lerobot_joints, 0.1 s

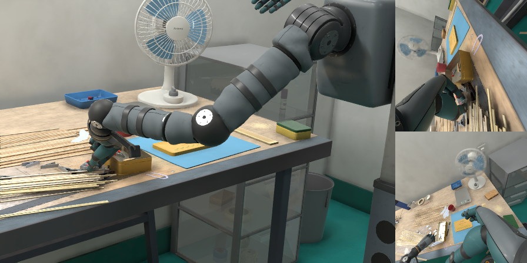R joints 83 48 -38 122 -94 93 -59, 406 -59 428, 6 84 -55, 84 -33 -42, 96, tips 15 -12 123, 21 106 124, 4 106 125, -13 107 122, -28 104 102. L joints 18 41 1 64 80 -61 -110, 509 389 21, 51 19 -84, -35 94 0, 0, tips 15 -35 124, 17 -54 126, 6 -44 69, -10 -40 61, -21 -39 55. Torso joints 721. Camera -729 1229 584, 69 -66 -30, -67 -74 6
{"right_j1.pos": 83.4, "right_j2.pos": 47.5, "right_j3.pos": -38.0, "right_j4.pos": 122.2, "right_j5.pos": -93.6, "right_j6.pos": 92.9, "right_j7.pos": -59.0, "right_grip.pos": 100, "right_thumb_x.pos": 14.9, "right_thumb_y.pos": -12.0, "right_thumb_z.pos": 123.1, "right_index_x.pos": 21.1, "right_index_y.pos": 105.6, "right_index_z.pos": 124.2, "right_middle_x.pos": 3.9, "right_middle_y.pos": 106.3, "right_middle_z.pos": 125.3, "right_ring_x.pos": -12.5, "right_ring_y.pos": 106.7, "right_ring_z.pos": 121.6, "right_little_x.pos": -28.2, "right_little_y.pos": 104.3, "right_little_z.pos": 102.2, "left_j1.pos": 18.4, "left_j2.pos": 41.4, "left_j3.pos": 1.1, "left_j4.pos": 63.7, "left_j5.pos": 80.0, "left_j6.pos": -61.3, "left_j7.pos": -110.2, "left_grip.pos": 0, "left_thumb_x.pos": 14.5, "left_thumb_y.pos": -34.6, "left_thumb_z.pos": 124.4, "left_index_x.pos": 16.9, "left_index_y.pos": -53.8, "left_index_z.pos": 125.7, "left_middle_x.pos": 6.3, "left_middle_y.pos": -43.7, "left_middle_z.pos": 69.1, "left_ring_x.pos": -9.5, "left_ring_y.pos": -40.1, "left_ring_z.pos": 61.3, "left_little_x.pos": -20.6, "left_little_y.pos": -39.5, "left_little_z.pos": 55.1, "t1.pos": 720.7}

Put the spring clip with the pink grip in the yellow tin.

{"right_j1.pos": 83.4, "right_j2.pos": 47.5, "right_j3.pos": -38.0, "right_j4.pos": 122.1, "right_j5.pos": -93.6, "right_j6.pos": 92.9, "right_j7.pos": -59.1, "right_grip.pos": 100, "right_thumb_x.pos": 14.9, "right_thumb_y.pos": -12.0, "right_thumb_z.pos": 123.1, "right_index_x.pos": 21.1, "right_index_y.pos": 105.6, "right_index_z.pos": 124.3, "right_middle_x.pos": 3.9, "right_middle_y.pos": 106.3, "right_middle_z.pos": 125.3, "right_ring_x.pos": -12.6, "right_ring_y.pos": 106.7, "right_ring_z.pos": 121.6, "right_little_x.pos": -28.2, "right_little_y.pos": 104.3, "right_little_z.pos": 102.2, "left_j1.pos": 18.4, "left_j2.pos": 41.4, "left_j3.pos": 1.0, "left_j4.pos": 63.6, "left_j5.pos": 80.0, "left_j6.pos": -61.3, "left_j7.pos": -110.3, "left_grip.pos": 0, "left_thumb_x.pos": 15.4, "left_thumb_y.pos": -40.6, "left_thumb_z.pos": 122.4, "left_index_x.pos": 17.3, "left_index_y.pos": -48.6, "left_index_z.pos": 123.6, "left_middle_x.pos": 6.3, "left_middle_y.pos": -43.7, "left_middle_z.pos": 66.1, "left_ring_x.pos": -9.6, "left_ring_y.pos": -40.1, "left_ring_z.pos": 59.3, "left_little_x.pos": -20.6, "left_little_y.pos": -40.4, "left_little_z.pos": 53.3, "t1.pos": 720.7}
